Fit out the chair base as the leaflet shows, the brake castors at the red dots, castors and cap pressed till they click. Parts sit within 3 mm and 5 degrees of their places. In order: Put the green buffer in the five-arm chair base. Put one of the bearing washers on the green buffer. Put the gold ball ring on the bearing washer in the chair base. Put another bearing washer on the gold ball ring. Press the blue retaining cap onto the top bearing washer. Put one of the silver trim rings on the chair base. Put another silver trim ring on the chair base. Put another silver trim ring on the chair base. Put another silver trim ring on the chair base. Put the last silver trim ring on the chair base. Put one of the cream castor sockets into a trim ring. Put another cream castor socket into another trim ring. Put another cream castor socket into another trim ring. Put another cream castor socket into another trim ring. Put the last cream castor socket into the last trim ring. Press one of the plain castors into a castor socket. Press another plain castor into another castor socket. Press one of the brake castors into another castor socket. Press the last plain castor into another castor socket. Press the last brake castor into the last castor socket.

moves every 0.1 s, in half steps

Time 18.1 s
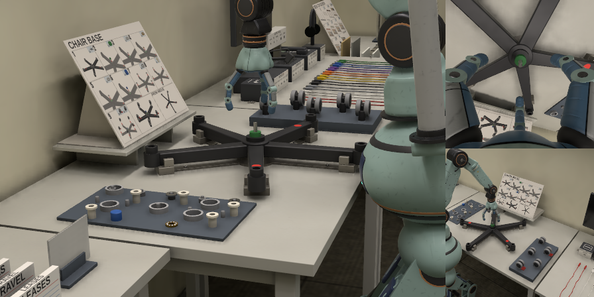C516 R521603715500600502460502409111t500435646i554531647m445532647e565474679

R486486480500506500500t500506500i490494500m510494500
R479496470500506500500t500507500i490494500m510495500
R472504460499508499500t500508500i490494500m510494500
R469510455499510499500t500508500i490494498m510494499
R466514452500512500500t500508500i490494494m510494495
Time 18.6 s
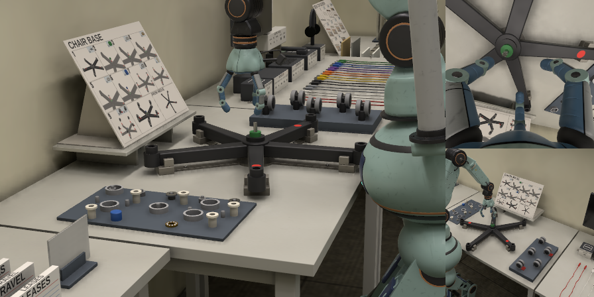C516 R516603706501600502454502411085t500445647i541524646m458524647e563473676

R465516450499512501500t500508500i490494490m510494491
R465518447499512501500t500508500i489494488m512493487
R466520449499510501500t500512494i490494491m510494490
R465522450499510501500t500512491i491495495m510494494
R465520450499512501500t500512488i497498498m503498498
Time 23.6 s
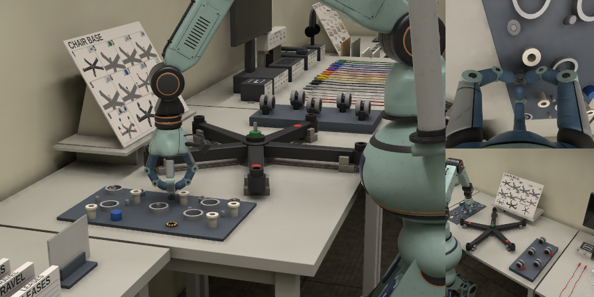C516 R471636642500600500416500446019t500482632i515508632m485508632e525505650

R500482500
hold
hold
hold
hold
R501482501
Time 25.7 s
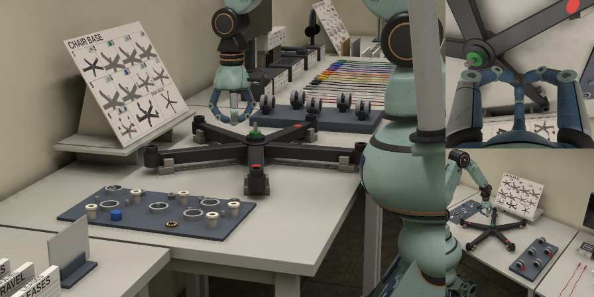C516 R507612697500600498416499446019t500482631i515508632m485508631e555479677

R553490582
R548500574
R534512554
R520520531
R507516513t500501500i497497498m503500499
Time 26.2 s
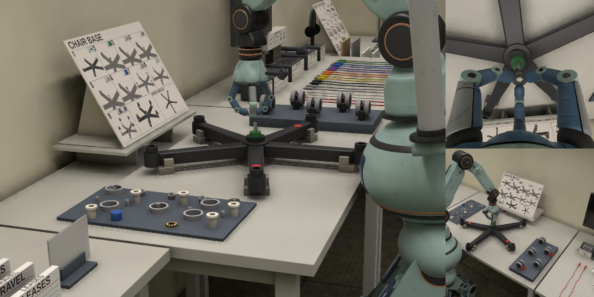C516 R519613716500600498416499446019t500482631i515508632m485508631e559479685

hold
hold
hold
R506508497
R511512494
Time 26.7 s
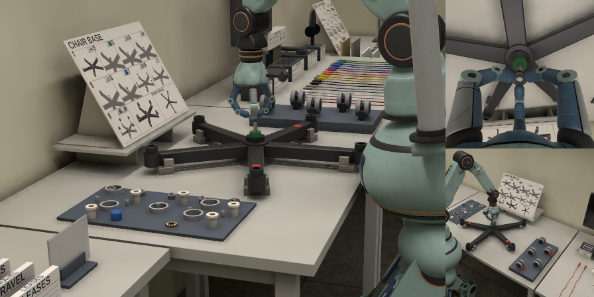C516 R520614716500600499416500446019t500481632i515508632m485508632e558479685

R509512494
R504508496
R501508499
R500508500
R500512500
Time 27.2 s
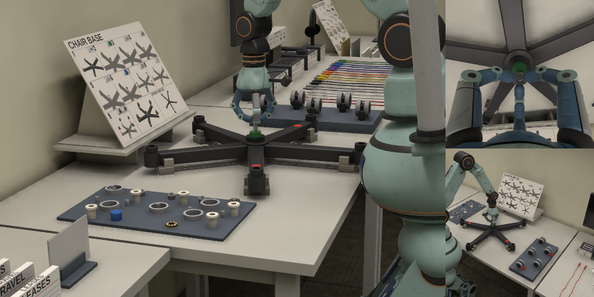C516 R521617715500600499416500446019t500481632i515508632m485508632e557480686

R500514500
R500516500
R500516500
R499516501
R499514501t500501500i498498499m502500499
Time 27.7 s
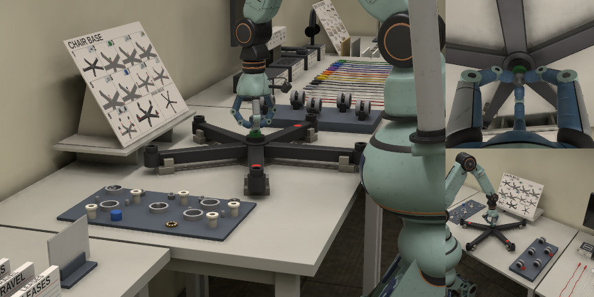C516 R521621715500600499416500446019t500481632i516508632m485508632e555483688

R500510500i499499500m501500500
R500506500t500499500i501501500m499501500
Rt500497500i503502500m497502500
Rt500494500i505503500m495503500
Rt500496500m495503500
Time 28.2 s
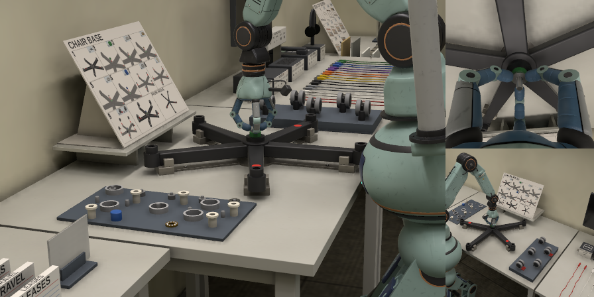C516 R521622715500600499416500446025t500479632i518509632m483509632e554484688

Rt500497500i503503500
R500498500i502502500m497502500
R500480500m498501501
R500462497t500499501
R497456489500502500500
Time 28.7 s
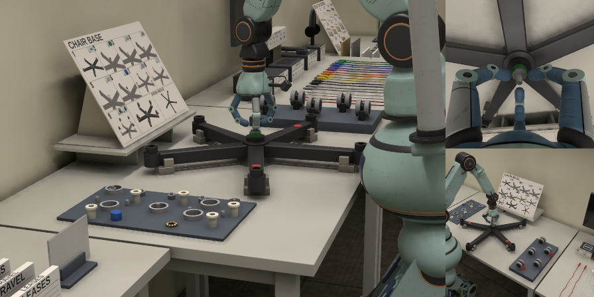C516 R521618715500600499416500446033t500475632i521512632m479512632e556481686

R490460476500504500500
R479476450500508500500
R467494423501510499500
R461508406501512499500
R458514401500512500500
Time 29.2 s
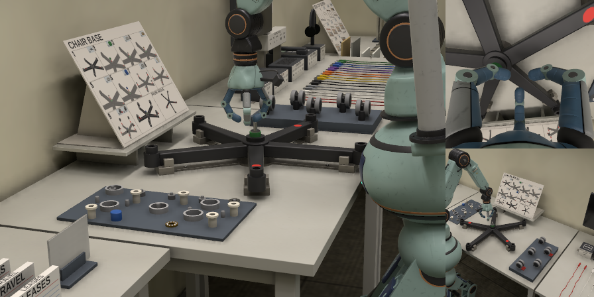C516 R515613700501600500412501452034t500475633i521512632m479512633e556478677

R457518399499512501500
R458520398499512501500
R458520398499514501500
R456520398499514501500
R458520401499512501500
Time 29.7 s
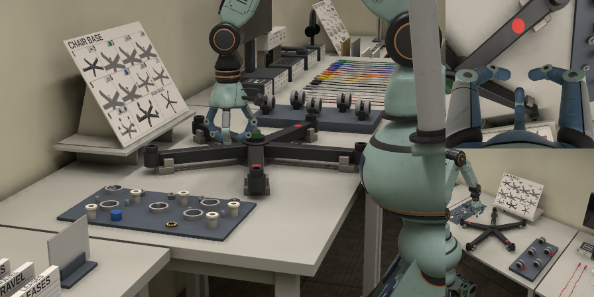C516 R503618672500600500407500463034t500475633i522512632m479512633e548481666

R457520399499512501500
R457520399499512501500
R457520399499512499500
R457520399499512499500
R458520401499514501500
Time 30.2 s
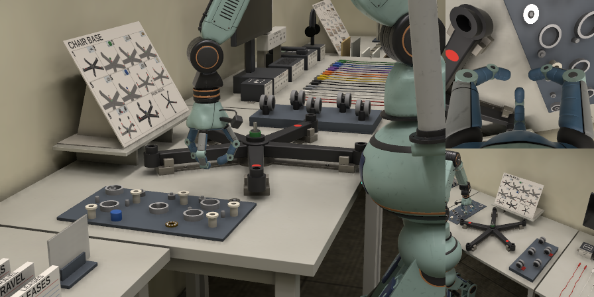C516 R492624645501600501403501474034t500475633i522512632m479512633e539488652

R458520398499514501500
R457520399499512501500
R457520399499512501500
R458520401499512501500
R461520406499512501500
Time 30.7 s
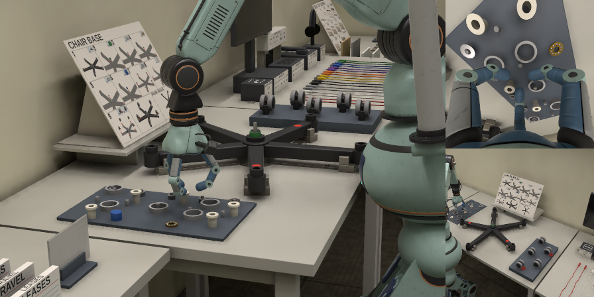C516 R480629617501600501401501486034t500475633i522512632m479512633e531499637

R462522413499512501500
R471520436499508501500
R481518457499504501500
R492510480499502501500
hold
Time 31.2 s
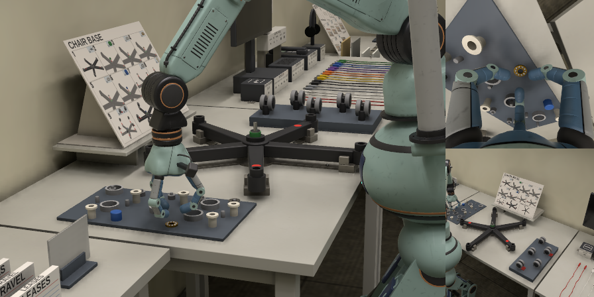C516 R474634602500600500400500493034t500475633i522512632m479512633e528508628

hold
hold
hold
R500518500
R501534499
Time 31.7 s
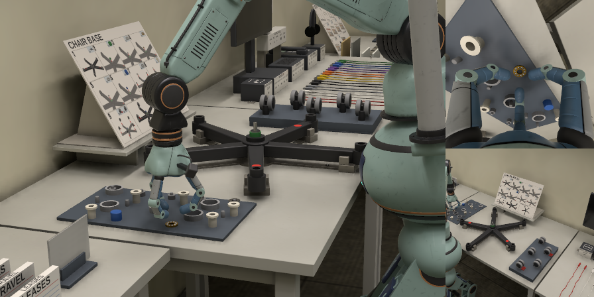C516 R473635602500600500400500493034t500475633i522512632m479512633e527509628

R501536499
R499526499
R500516500
hold
Rt500506500i496498500m504498500
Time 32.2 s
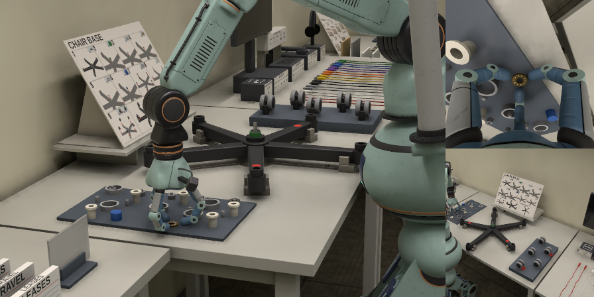C516 R474641601500600500400500493033t500475632i521512632m479512632e525513627

hold
hold
Rt500503500i496498500m504498500
Rt500503500i496498500m504498500
hold
Rt500501499i496498498m504498498
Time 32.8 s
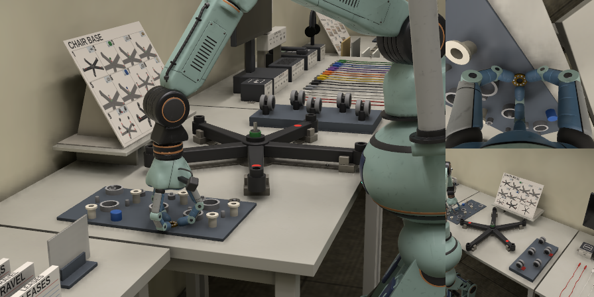C516 R474641601500600500400500493022t500481632i517509632m483509632e525513627

Rt500508494i487493491m513493491
Rt500515489i479488482m521488482
hold
R500498500i480489484
R500494500t500514491i481489485m519489485
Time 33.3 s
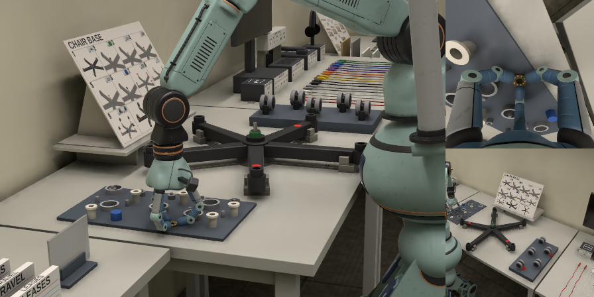C516 R474641601500600500400500493020t500482632i515509631m484509631e525513627

R500488500t500513491
R500484500t500511493i485491489m515491489
R500482500i485492489
R500482500t500510493
R500486500
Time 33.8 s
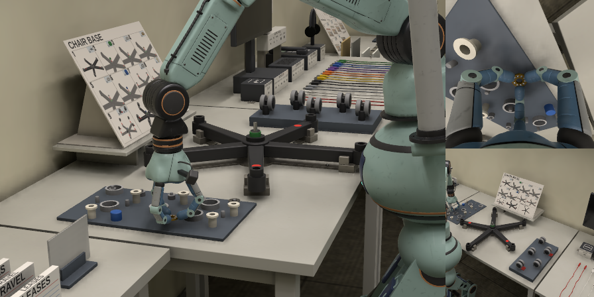C516 R474637601500600500400500493020t500482632i515508631m484509631e527510627

R500492500
hold
hold
hold
R501484501
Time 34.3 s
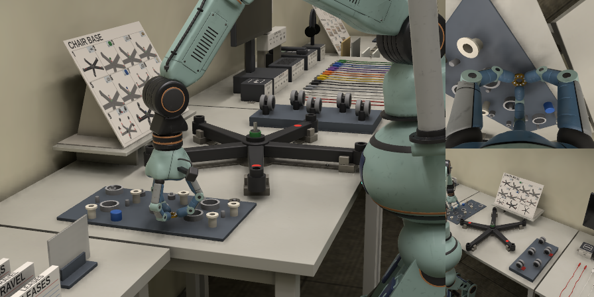C516 R474636601500600500400500493020t500482632i515508631m484509631e527509628

R504468510
R515464535
R524466561
R532472581501502499500
R536478591
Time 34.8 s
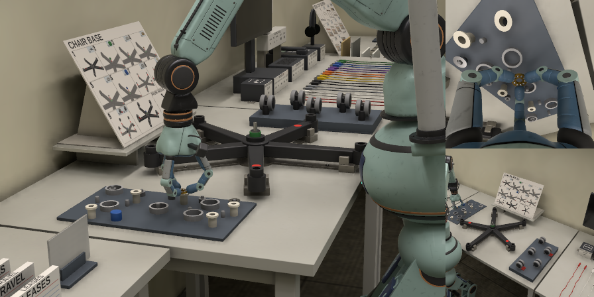C516 R478628613500600500400500494020t500482632i515508631m484509631e532499635

R539482594
R539484596500500497500
R539486596i486492490m514491489
R539486596
R537486595
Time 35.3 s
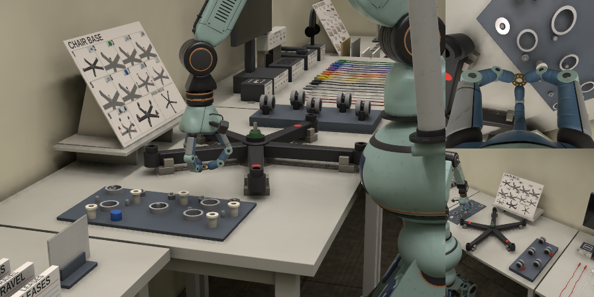C516 R490623642501600500400501494020t500482632i515508631m484509631e538489650

R537484595
R539484594
R539486594503500497500
R537486595
R537486595
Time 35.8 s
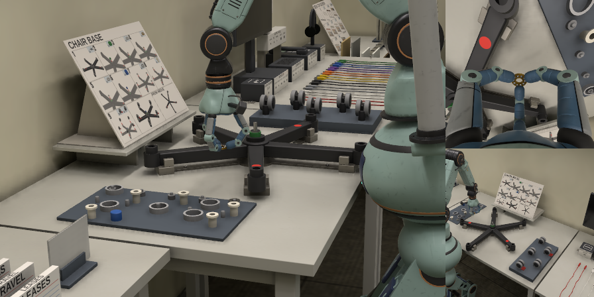C516 R500619668501600500400501494020t500482632i515508631m484509631e545483662

R539486596501502499500
R539484596
R537484595
R537484595
R537486595
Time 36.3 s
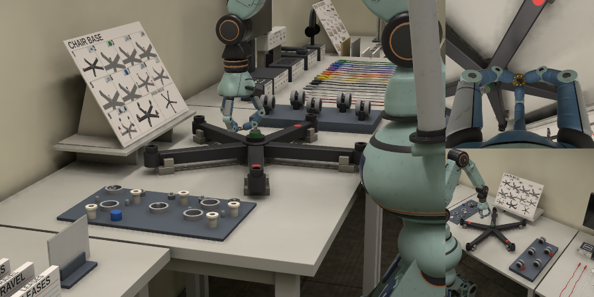C516 R511615694502600500400502495020t500482632i515508631m484509631e553479674

R537488595
R536490591
R532492581503500497500
R525498562
R517504543
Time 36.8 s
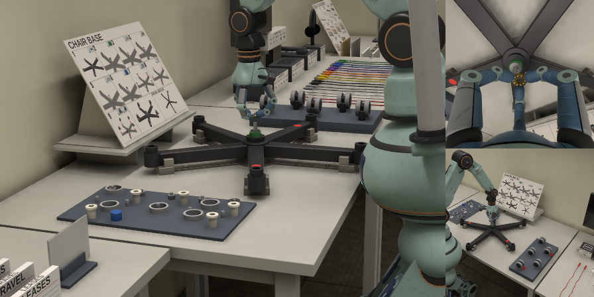C516 R520613715503600501400503495020t500482632i515508631m484509631e558479683

R507504521
hold
hold
hold
R506506494
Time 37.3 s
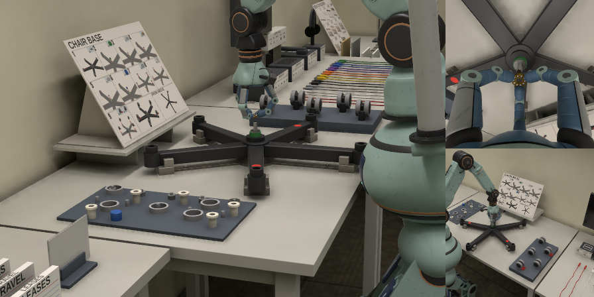C516 R520613717503600501400503495020t500482632i515508631m484509631e558479685

R509512489
R506512492
R503508494499500499500
R500508497
R500510500
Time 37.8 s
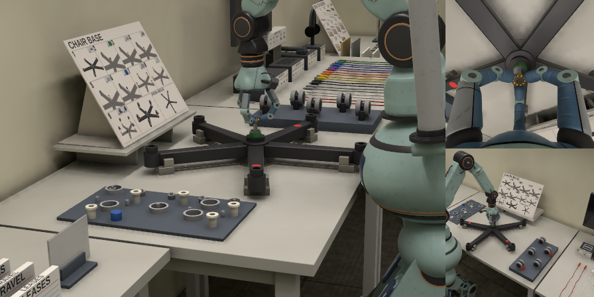C516 R521616715504600501400504495020t500482632i515508631m484509631e557480685

R500514500
R500518500
R500520500
R500520500t500508494i490494493m511493492
R500512500t500503498i496498498m504497498
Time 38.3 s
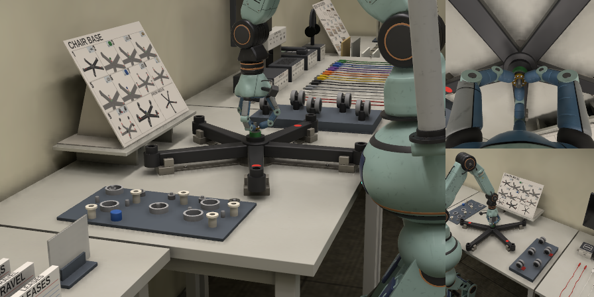C516 R521621715504600501400504495020t500482632i515508631m484509631e554483687

R500506500t500499500i501500500m499500500
Rt500497500i503502500m497502500
Rt500494500i505503500m495503500
Rt500493501i506504500m494504500
Rt500495501i504503501m496503501
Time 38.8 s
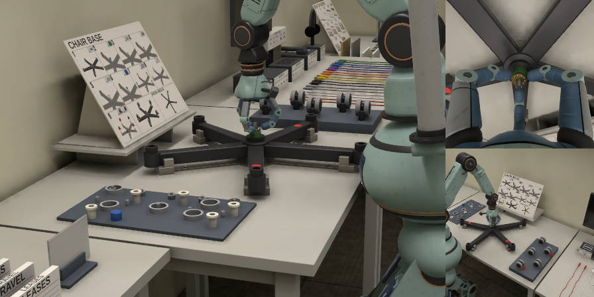C516 R521621715504600501400504495032t500475632i520512631m479512632e554483687

Rt500498501
R500498500
R500484500
R499466499t500501500
R499458490
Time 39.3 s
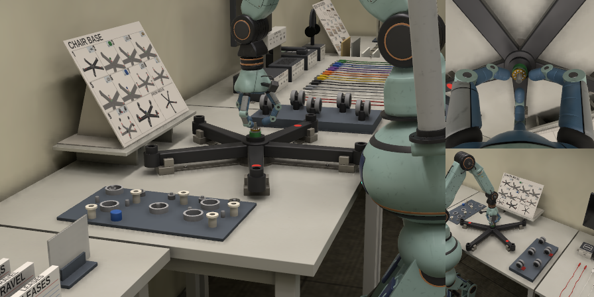C516 R521618715503600501400503495035t500474633i522513632m478513632e556481686

R497462477500502500500
R492474452
R488488428499502501500
R484500409499504501500
R482506405
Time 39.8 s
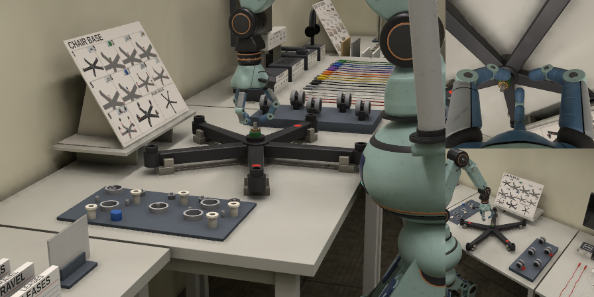C516 R519612700503600501400503497034t500475633i522513632m478513632e559476677

R482510399499504501500
R482512399
R484512401499504501500
R484512401
R482512402499502501500
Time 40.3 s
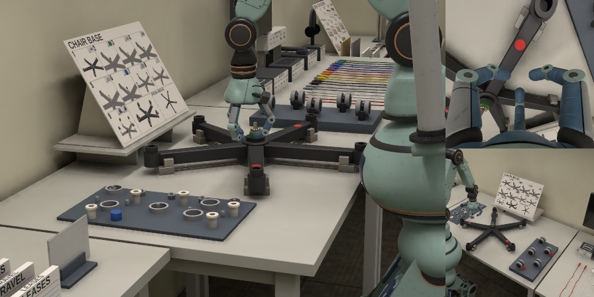C516 R514615670502600501400502500034t500475633i522513632m478513632e555476665

R481512401499504501500
R482512402499504501500
R482512402499504501500
R482514399
R482518402499502501500
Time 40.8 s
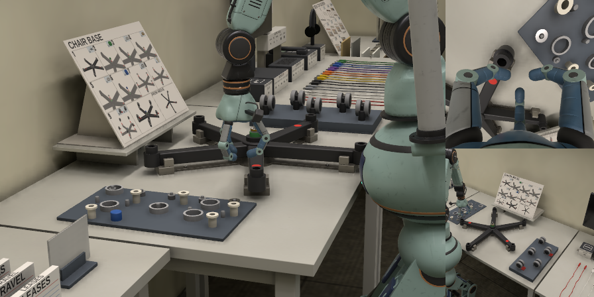C516 R509619643501600501400501503034t500475633i522513632m478513632e549479653

R484524409499502501500
R486530424497504500500
R491532448
R495530472499502501500
R497518489
